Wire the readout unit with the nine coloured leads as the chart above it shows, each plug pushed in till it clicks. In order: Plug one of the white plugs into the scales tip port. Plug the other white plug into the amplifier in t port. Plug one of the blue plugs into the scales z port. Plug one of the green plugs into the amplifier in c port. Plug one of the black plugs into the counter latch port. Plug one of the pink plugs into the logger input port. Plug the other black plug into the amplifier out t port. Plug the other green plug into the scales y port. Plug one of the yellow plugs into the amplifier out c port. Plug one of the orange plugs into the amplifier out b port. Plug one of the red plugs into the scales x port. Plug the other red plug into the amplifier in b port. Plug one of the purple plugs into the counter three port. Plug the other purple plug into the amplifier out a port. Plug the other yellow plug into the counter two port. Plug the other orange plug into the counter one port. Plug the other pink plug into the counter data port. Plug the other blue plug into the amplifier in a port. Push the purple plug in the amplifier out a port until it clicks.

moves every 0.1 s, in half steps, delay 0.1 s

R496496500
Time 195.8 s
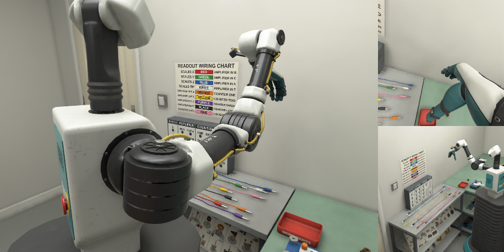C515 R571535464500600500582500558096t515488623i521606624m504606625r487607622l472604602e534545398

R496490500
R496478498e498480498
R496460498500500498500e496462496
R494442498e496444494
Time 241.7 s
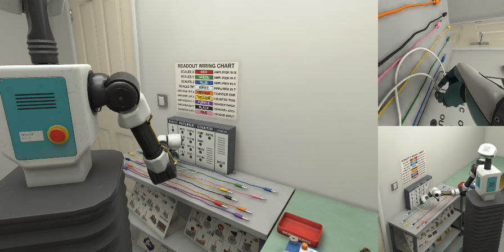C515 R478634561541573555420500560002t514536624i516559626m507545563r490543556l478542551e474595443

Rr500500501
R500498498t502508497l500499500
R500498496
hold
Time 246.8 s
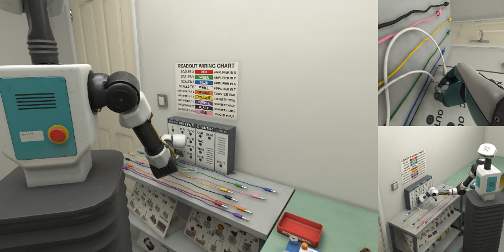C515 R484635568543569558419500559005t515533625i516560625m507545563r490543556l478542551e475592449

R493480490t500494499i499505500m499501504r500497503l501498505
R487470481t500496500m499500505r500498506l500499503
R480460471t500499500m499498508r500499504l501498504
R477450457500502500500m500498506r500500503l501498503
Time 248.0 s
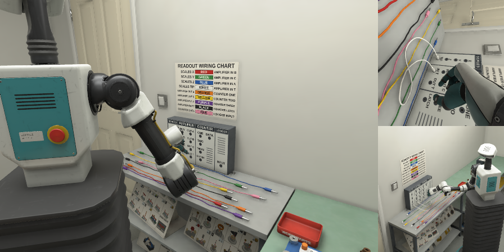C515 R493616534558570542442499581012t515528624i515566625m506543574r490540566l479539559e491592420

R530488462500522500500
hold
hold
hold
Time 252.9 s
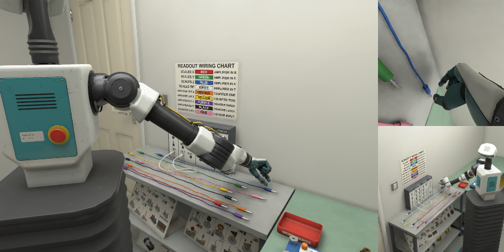C515 R589638489556573461559498581009t515530624i515564625m506543574r490540566l479539559e518570420

R498524498t501514496i502486496m500500497r500500497l500500497
R496520498t500499500i500501500m500500501r500500501l500500501
Rt500493502i499507502
R498508498t501492502i499508502r500500502l500500502
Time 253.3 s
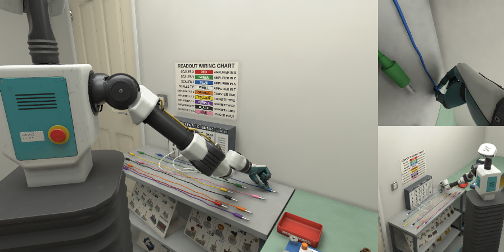C515 R589644489555573460561498580000t514536622i516557624m506544572r490540564l479539557e513575424

R500500500t501495502i499505502
Rt501496501i499504501
Rt502497501i499504501
Rt502506500i501495500
hold
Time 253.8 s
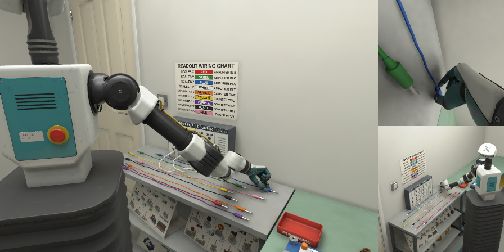C515 R589645490555573460560498580009t514529624i515564626m506544574r490540566l478539560e512576425

Ri501493500
Rt501506499i501492499
Rt501506500i501491499
Rt501503499i501493498
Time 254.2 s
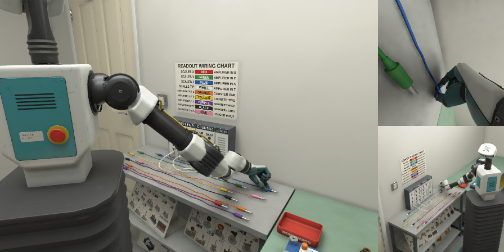C515 R589645490556573460560498580003t514534625i515561627m506544574r490540566l478539560e512576425

Rt501509497i502487496m500500498r500500498l501500499
Rt502515494i503481492m500500497r500500497l501500497
Rt503517494i504479492m500500497
Rt503517494i504479492m500500497r500500497l501500497
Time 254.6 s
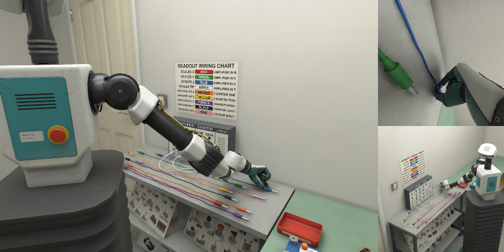C515 R589645490556573460560498580001t514536624i515560626m506544573r490540565l479539558e512576425

R496496496m500500497r500500497
R496484496t502517494m500500497l500500498
R496468502500492498500m500500497r500500497l500500498
R495450512501482492500t502515495i501482493m500500497l500500498
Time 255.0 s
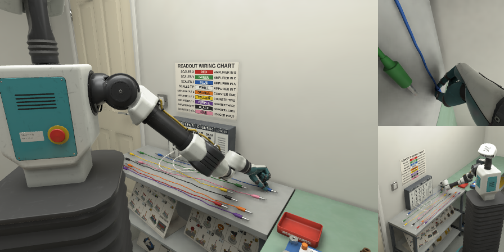C515 R589644489555573460560498580000t515536624i517559626m507544569r491540561l479539555e513575424

R487438521503470486500t502509497i500488496m500500497r500500497l500501498
R482428531507458482500t502508498i500489497m500500497r499501498l500501498
R467432540505450482500t503510497m500500497
R447446546503448484500t502512496i502487496m500501498r500501499l500501499
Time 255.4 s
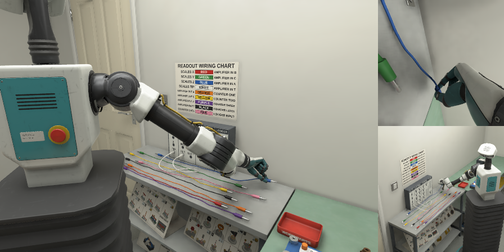C515 R588633494568568474543491590002t514535624i516559626m507544565r490540558l479540553e521565416

R419466549499452486500t502514495i502486495m500501498r500501499l500501499
R393484553493454490500t502516495i503484494
R375496556492456493500t502514496i502486495r500501499
R371502556492456493500t502516495i502485495r500501499
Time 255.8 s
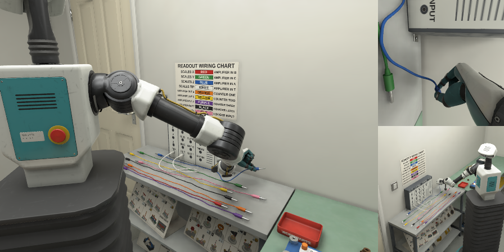C515 R573625505579561499509489599002t515535624i516558626m507545563r490541557l478541551e526557412

R369502557492456493500t503518494i503484494
R369502557490456495500t503520493i503482493r499502499
R369502559490456495500t503519493
R369504559492456495500
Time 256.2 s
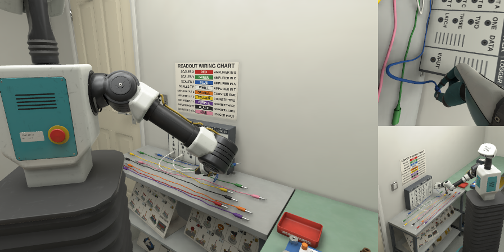C515 R547626516579558519479496598002t515535625i516558626m507545563r490542556l478541551e519568410

R369502559492458495500
R372496560492462497500
R374488566492468501500
R378482568492476507500
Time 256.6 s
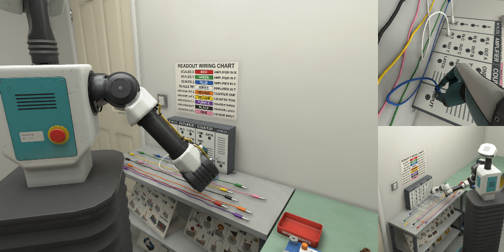C515 R521627529573557538453503588001t515535624i516558626m507545563r490543556l478541551e505584412

R378478570493482510500
R378476572493484512500
R380474572495484512500
R382472572495484512500
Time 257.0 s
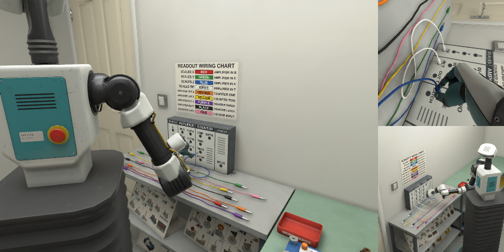C515 R496624543564563544441504580001t515535624i516558626m507545563r490543556l478541551e484595425

R380474572495486512500
R384476570493486510500
R400484567495482510500t503516495i503484494
R426498565495478508500t502517494i503482493
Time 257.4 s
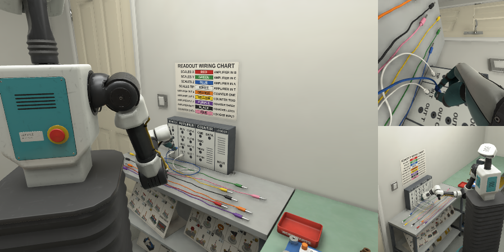C515 R472619558554569548432502574001t515535624i516558626m507545563r490543556l478541551e463597441

R462514557496476506500t503518493
R493520547498480504500t503519493
R512516529500486502500
hold
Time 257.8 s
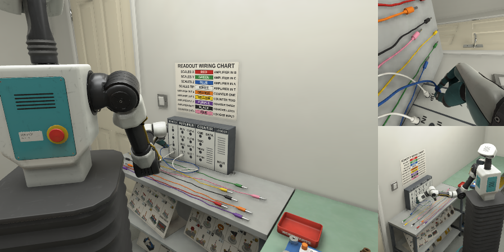C515 R462621570543573553422501563001t515535624i516558626m507545563r490543556l478541551e458593453

Rt502516495i503484494
R498496496t502510497i502489496
Rt502509497i502491497
Ri501491497
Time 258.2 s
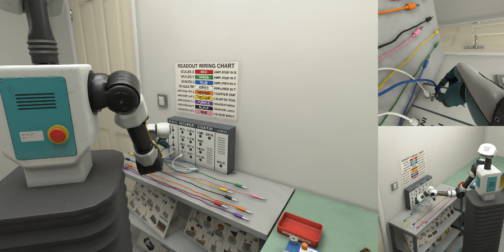C515 R463623572542573554420500561002t515535625i516558626m507545563r490543556l478541551e460592454

R500498500m500500501r500500501
R504500504
R507500508
R507498508
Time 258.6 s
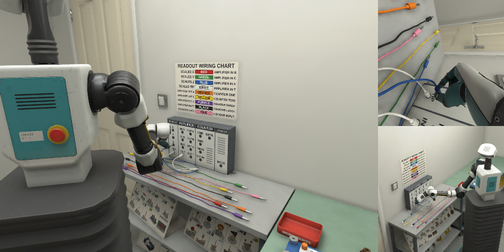C515 R464623573542573554420500561002t515535624i516558626m507545563r490543556l478541551e460592455

R507496508
R507496508
R504496506
hold
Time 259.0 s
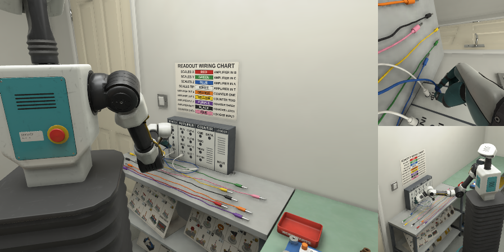C515 R465623575541573554420500561002t515535624i516558626m507545564r490543557l478541551e461591457

hold
hold
hold
hold
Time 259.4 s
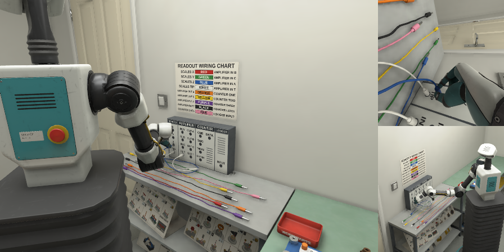C515 R466623575542573554420500561002t515535624i516558626m507545564r490543557l478541551e461590457

R500496496
hold
R500496496
hold
hold
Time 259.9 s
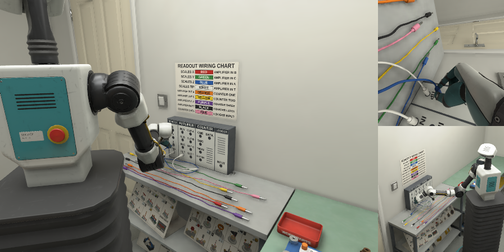C515 R466623575542573554420500561002t515535624i516558626m507545564r490543557l478541551e461590457

R500496500500502502500t501514496i502487496
R502494504t502515495i503485495
R505494508m500500499r500500499
R507494508
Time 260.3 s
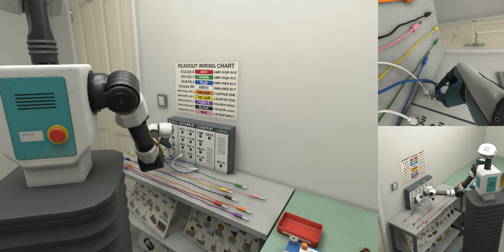C515 R466623575541574554421500561002t514535624i516559626m507545564r490543557l478541551e461590457

R507496510
R509496511t502517494i502482493
R511494511t501520493i502479492
R511496509t502522492i503477490
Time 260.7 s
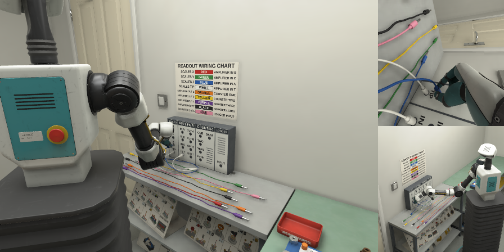C515 R467623577541574554421500561001t516536624i517558626m507545563r490543556l478541551e462589459

R511494511t502525490i504474489
R513494513500502498500t503527488i506472487
R517494519t503529487i506471486
R520494523t502529487
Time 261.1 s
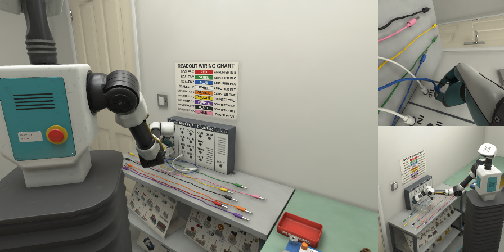C515 R468623578541574553421500561001t516536624i517558626m507545563r490543556l478541551e462588461

R517496519t502528488
R513496511
hold
R510494507502500498500
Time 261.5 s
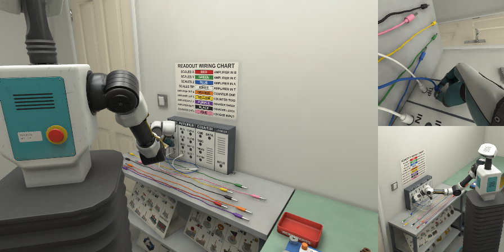C515 R469623580541575553421500562001t516536624i516557626m507545563r490543556l478541551e462586463

hold
hold
R504496500
R497496492
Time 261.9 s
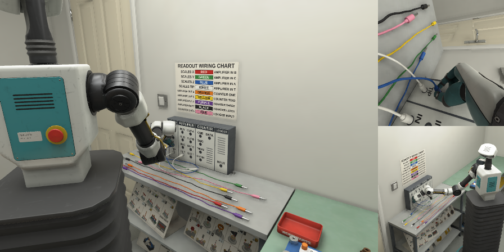C515 R470623580541575553421500561000t516536624i516557626m507545563r490543556l478541551e463586463

R495498492
R497496492
hold
hold
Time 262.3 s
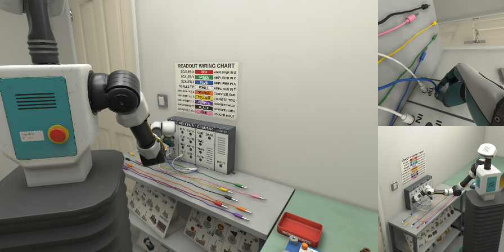C515 R469623580541574553421500561000t515536624i516558626m507545563r490543556l478541551e462587462

hold
R498496494t503515495i503484494
Rt501500500i500500501
R496494494t500498500i500502500
R496492494t500496500i499503499
R493486492t500492500i499507498m500500502r500499502l500499501
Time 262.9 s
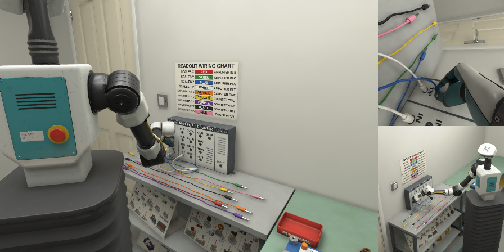C515 R469623579542574553421500562003t514535624i516560627m507545563r490543556l478541551e462587461

R489476487t500494500i499507498m500497504r500500504l500499504
R480462473i500504499m500500505r500499505l500499503
R475452460500502500500t501499500m500498505r500499503l501499505
R484450445500508500500t501500500i500499501m499500507r500497504l501499504
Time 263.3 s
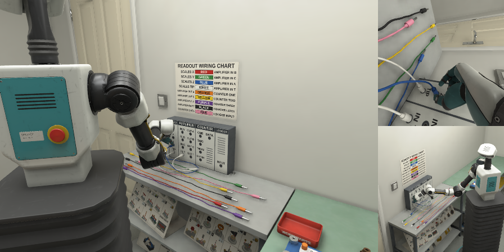C515 R467619577542574553421500562012t514528624i515567625m507543566r490542560l478540554e462589459

R502454434500516500500l501499504
R535468426500528500500m500501504r500499503l500500502
R565484424500540500500r500500502l500500502
R589496422500548500500r500500502
